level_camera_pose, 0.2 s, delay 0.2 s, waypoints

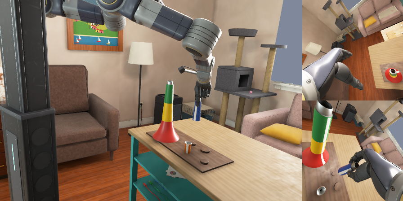R 248 276 1066, 0 100 -1, 25 1 97, 21, tips 15 30 124, 24 66 125, 6 66 125, -9 41 58, -21 40 53. L 33 -108 1246, 0 100 0, -60 0 -80, 96, tips 15 12 123, 21 -106 124, 4 -106 125, -13 -107 122, -28 -104 102. Camera 1272, 1 25 97, 100 -6 0
R562569516500600499525501597021t500500500i500500500m500500500r500500500l500500500 L508473562500600500440500420096t500500500i500500500m500500500r500500500l500500500

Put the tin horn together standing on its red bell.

R559547518500600499474501597007t503531487i497484495m500484494r499501499l500501499 L508473561500600500440500420096
